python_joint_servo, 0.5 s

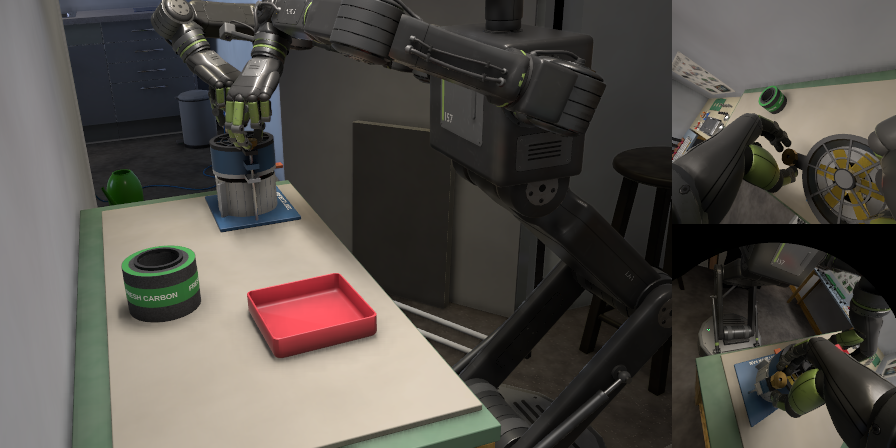R joints 105 39 -96 64 136 -107 -97, 481 -229 170, -1 0 -100, -67 74 0, 30, tips 15 24 124, 24 69 125, 6 70 125, -10 39 63, -22 40 57. L joints 113 -8 -95 75 84 -110 123, 474 -70 172, 0 -1 -100, -69 -73 1, 30, tips 15 -24 124, 23 -69 125, 6 -69 125, -10 -41 62, -22 -39 56. Torso joints 333. Base. Camera 672 1103 486, -26 -89 -38, -95 30 -4
right.servo_j([1.840, 0.676, -1.669, 1.123, 2.377, -1.871, -1.702])
right.gripper.move(0.030)
right.move_thumb(0.015, 0.024, 0.124)
right.move_index(0.024, 0.069, 0.125)
right.move_middle(0.006, 0.070, 0.125)
right.move_ring(-0.010, 0.039, 0.063)
right.move_little(-0.022, 0.040, 0.057)
left.servo_j([1.972, -0.140, -1.662, 1.307, 1.468, -1.914, 2.150])
left.gripper.move(0.030)
left.move_thumb(0.015, -0.024, 0.124)
left.move_index(0.023, -0.069, 0.125)
left.move_middle(0.006, -0.069, 0.125)
left.move_ring(-0.010, -0.041, 0.062)
left.move_little(-0.022, -0.039, 0.056)
torso.move(0.333)
base.move(0.000, 0.000, 0.000)

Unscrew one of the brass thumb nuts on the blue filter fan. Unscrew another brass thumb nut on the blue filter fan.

right.servo_j([1.994, 1.028, -1.781, 1.638, 2.180, -1.191, -0.650])
right.gripper.move(0.031)
right.move_index(0.024, 0.068, 0.125)
right.move_ring(-0.010, 0.040, 0.065)
right.move_little(-0.021, 0.039, 0.059)
left.servo_j([1.914, 0.211, -1.580, 1.713, 1.297, -1.373, 1.286])
left.gripper.move(0.029)
left.move_ring(-0.010, -0.041, 0.066)
left.move_little(-0.021, -0.039, 0.059)
torso.move(0.335)
